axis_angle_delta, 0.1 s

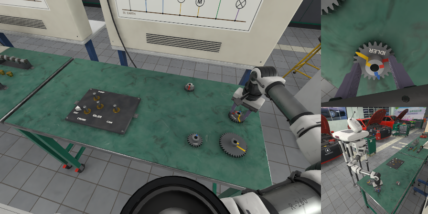R 759 -244 30, 0 0 -100, 50 87 0, 50. Base. Head 13 50. Camera 245 17 602, 63 15 -76, 23 -97 0

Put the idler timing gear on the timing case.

position: 0.0 0.0 0.0; gripper: 1.0
base: 0.0 0.0 0.0
